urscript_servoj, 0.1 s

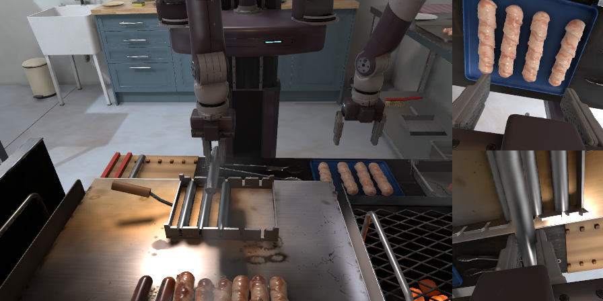R joints -19 46 23 99 0 12 19, 402 -69 187, -1 -1 -100, 0 -100 1, 23. L joints 36 38 52 108 0 -18 -35, 228 310 136, 0 0 -100, 1 -100 0, 94. Torso joints 858. Base. Camera 1025 13 625, -83 -7 -55, -7 100 -3
servoj([-0.3353, 0.8085, 0.4008, 1.7306, -0.0011, 0.2140, 0.3363]) # right
rq_move(193) # right
servoj([0.6267, 0.6585, 0.9035, 1.8897, -0.0022, -0.3078, -0.6150]) # left
rq_move(0) # left
set_torso([0.858])
set_base([0.000, 0.000, 0.0000])

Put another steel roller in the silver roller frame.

servoj([-0.3975, 0.9173, 0.3348, 1.5687, 0.0144, 0.3243, 0.3843]) # right
rq_move(255) # right
servoj([0.6274, 0.6588, 0.9035, 1.8896, -0.0042, -0.3074, -0.6139]) # left
